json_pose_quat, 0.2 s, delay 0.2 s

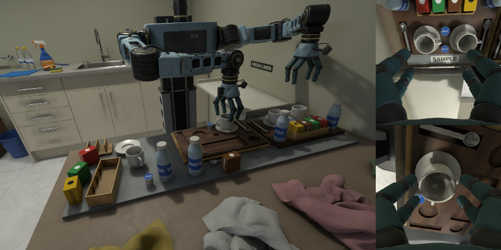R 344 99 96, 0 -2 -100, 97 24 0, 59, tips 19 -37 131, 19 38 131, -19 38 131, -19 -38 131. L 390 398 222, 0 0 -100, -5 -100 0, 79, tips 19 48 131, 19 -47 132, -19 -48 131, -19 48 131. Base. Camera 984 -259 420, -86 25 -45, 30 95 -4
{"right": {"position": [0.344, 0.099, 0.096], "rotation": [0.005, 0.617, 0.787, -0.006], "gripper": 0.059, "thumb": [0.019, -0.037, 0.131], "index": [0.019, 0.038, 0.131], "middle": [-0.019, 0.038, 0.131], "ring": [-0.019, -0.038, 0.131]}, "left": {"position": [0.390, 0.398, 0.222], "rotation": [0.001, -1.000, 0.024, -0.001], "gripper": 0.079, "thumb": [0.019, 0.048, 0.131], "index": [0.019, -0.047, 0.132], "middle": [-0.019, -0.048, 0.131], "ring": [-0.019, 0.048, 0.131]}, "base": [0.000, 0.000, 0.000]}

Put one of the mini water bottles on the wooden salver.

{"right": {"position": [0.384, 0.034, 0.171], "rotation": [0.005, 0.609, 0.793, -0.006], "gripper": 0.045, "thumb": [0.019, -0.030, 0.131], "index": [0.019, 0.030, 0.131], "middle": [-0.019, 0.030, 0.131], "ring": [-0.019, -0.030, 0.131]}, "left": {"thumb": [0.019, 0.048, 0.132], "index": [0.019, -0.047, 0.131]}}
